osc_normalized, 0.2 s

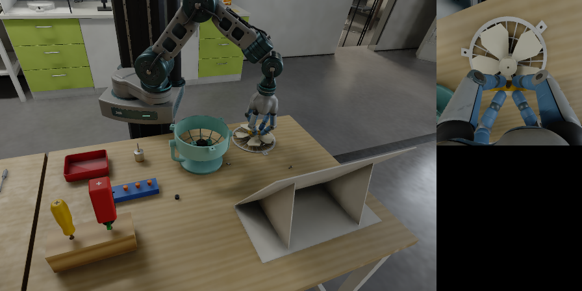R 182 536 73, 0 0 -100, 60 80 0, 23, tips 0 -20 156, 20 0 157, 0 21 156, -21 0 156. Base. Camera 1036 395 654, -78 -1 -62, -7 99 8

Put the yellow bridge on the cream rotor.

[-0.097, -0.019, -0.002, 0.001, -0.008, 0.213, 0.90, 0.000, 0.000, 0.000, 0.000, 0.000, 0.000, 0.000, 0.000, 0.000, 0.000, 0.000, 0.000, 0.000, 0.000, 0.000]
